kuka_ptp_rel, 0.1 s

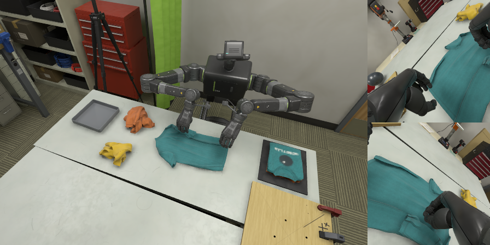R joints 114 47 -83 125 68 -96 87, 498 -163 78, -9 2 -100, 97 -21 -9, 0, tips 13 44 124, 21 51 126, 4 50 125, -13 51 121, -28 52 110. L joints 131 37 -99 110 79 -64 54, 553 63 121, 0 0 -100, -91 42 0, 30, tips 15 -24 124, 21 -69 125, 4 -69 125, -13 -70 122, -28 -72 109. Torso joints 102. Base. Camera 1304 6 1026, -66 -16 -73, -25 97 2

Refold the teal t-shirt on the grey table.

R: PTP_REL {A1 -0.16, A2 -0.03, A3 0.03, A4 0.13, A5 -0.04, A6 0.21, A7 -0.23}
R: SET_index({index_x 0.1, index_y 1.3, index_z -0.8})
R: SET_middle({middle_x 0.8, middle_y 1.6, middle_z 0.8})
R: SET_ring({ring_x 0.0, ring_y 0.9, ring_z 1.0})
R: SET_little({little_x -0.1, little_y 1.9, little_z 0.0})
L: GRIP(30.3)
